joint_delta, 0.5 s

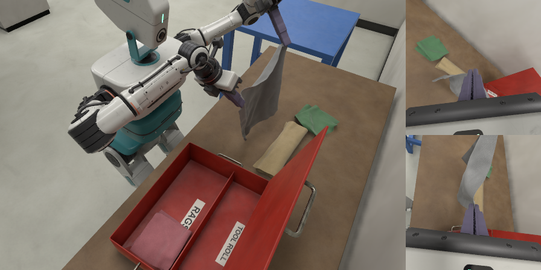R joints 128 30 -87 99 116 -71 -12, 443 23 302, 32 49 -81, 94 -13 30, 2. L joints 117 55 -54 100 93 -105 -85, 470 262 408, 69 -21 -69, 45 -62 64, 2. Torso joints 285. Base. Camera 715 -578 904, -37 53 -76, 82 57 1

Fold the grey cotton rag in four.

R549420472426479408486503 L515501411508496490669498 B500500500
